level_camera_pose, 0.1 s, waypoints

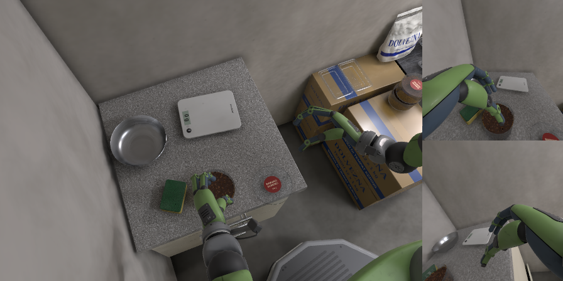R 221 838 381, -85 53 1, -13 -23 97, 60, tips 15 3 146, 23 78 144, 6 78 144. L -9 817 217, 21 84 51, 67 26 -70, 57, tips 15 -5 146, 23 -76 144, 6 -78 144. Camera 1000, -4 91 40, 100 4 0
R555709345415553501487477597060t500500500i500500500m500500500 L498704304521584551567526430057t500500500i500500500m500500500

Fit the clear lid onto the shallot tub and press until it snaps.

R555718340422562496479481596059i500501500m500501500 L505713309532585542554520418060t500501499i500499500
